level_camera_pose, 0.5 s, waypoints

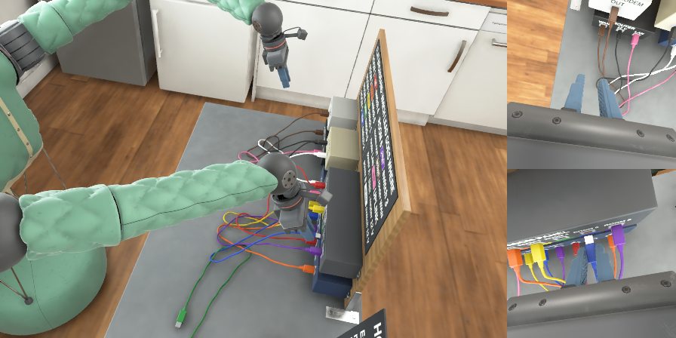R 195 763 528, 49 87 -8, -17 0 -99, 14. L 160 689 1050, 39 92 -6, -16 0 -99, 22. Camera 902, 6 72 69, 100 -8 0
R549691382549587492483500401014 L540672513539592494484500401022

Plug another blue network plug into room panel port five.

R551691381549587492483500401000
